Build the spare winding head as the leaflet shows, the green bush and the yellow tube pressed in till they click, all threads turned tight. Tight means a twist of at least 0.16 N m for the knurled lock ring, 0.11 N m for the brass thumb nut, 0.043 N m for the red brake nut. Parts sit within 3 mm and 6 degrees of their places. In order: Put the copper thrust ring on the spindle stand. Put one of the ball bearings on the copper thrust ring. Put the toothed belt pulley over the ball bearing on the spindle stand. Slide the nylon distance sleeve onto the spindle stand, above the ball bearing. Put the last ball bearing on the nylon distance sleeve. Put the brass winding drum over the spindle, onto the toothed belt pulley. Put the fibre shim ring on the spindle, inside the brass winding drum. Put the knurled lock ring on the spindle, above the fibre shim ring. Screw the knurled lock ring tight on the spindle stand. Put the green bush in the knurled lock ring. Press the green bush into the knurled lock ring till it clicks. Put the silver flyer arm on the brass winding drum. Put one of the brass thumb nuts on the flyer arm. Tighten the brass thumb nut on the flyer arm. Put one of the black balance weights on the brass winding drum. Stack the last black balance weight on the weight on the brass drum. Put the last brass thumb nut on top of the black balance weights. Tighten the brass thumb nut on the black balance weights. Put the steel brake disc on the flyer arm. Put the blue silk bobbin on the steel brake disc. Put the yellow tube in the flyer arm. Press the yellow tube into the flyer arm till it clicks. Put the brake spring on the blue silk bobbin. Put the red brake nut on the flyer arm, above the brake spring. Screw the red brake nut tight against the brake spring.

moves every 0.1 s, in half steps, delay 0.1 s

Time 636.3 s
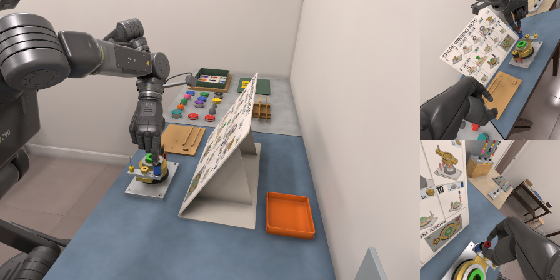C530 R467602407500600500501500400007t516531624i516563625m507544563r490542556l478541551e426531370 L451594496500600501419500558007t515469624i515437625m507457574r490460566l479461559e382577561

R497496496502490500500m499500504r500499506
R497496496502466500500r500500504l500500502
R499498496500438500500m500500502r500500504l500500502e484478470
R500498498500410500500m500500502
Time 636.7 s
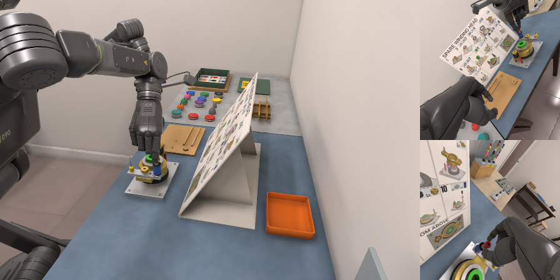C530 R467602407500600500511500401010t515530624i515564626m506544569r490540563l479539557e425530368 L451594496500600501419500558007t515469624i515437625m507457574r490460566l479461559e382577561

R500498498500394500500m500500502r500500502l501499502
R498498498500388500500m500500502l500500502e478492413
R497498496500386500500m500500502r500500501
R498496498502386500500m500500502l500500501e472512395
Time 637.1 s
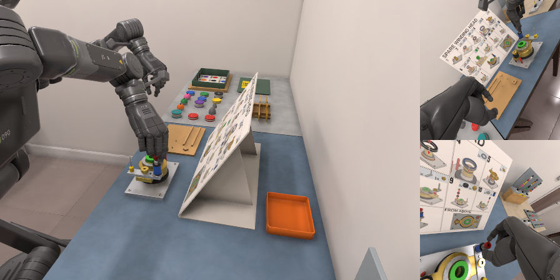C530 R468602407499600500572500431009t515529624i515564626m506543571r490540565l479539559e421527355 L451594496500600501419500558007t515469624i515437625m507457574r490460566l479461559e382577561

R500498498502386500500m500500502
R500498498502386500500m500500502
R500500498500392500500e477548409
R500498498502404498500
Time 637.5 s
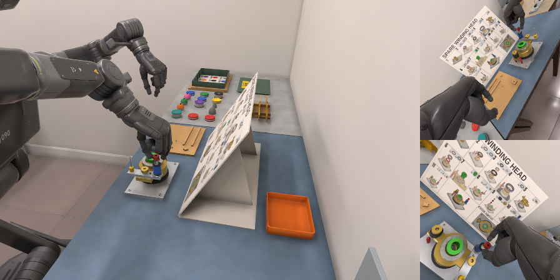C530 R467602407499600500600501506009t515529624i515564626m507543574r490540566l478539560e416532333 L451594496500600501419500558007t515469624i515437625m507457574r490460566l479461559e382577561

R500498498502412500500
R500498498502416500500
R500498498500418500500
R500498498500418500500
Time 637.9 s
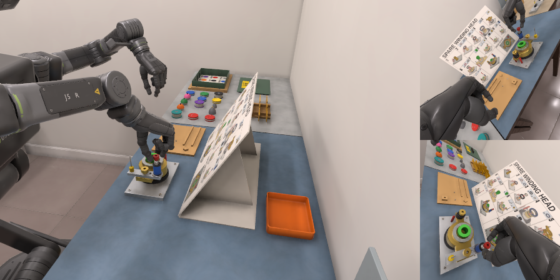C530 R468602407500600500576500565009t515529624i515564626m507543574r490540566l478539560e413542322 L451594496500600501419500558007t515469624i515437625m507457574r490460566l479461559e382577561

R500498498500416500500
R498500498500412500500
R498500498500404500500
R498498498500396500500e548544552
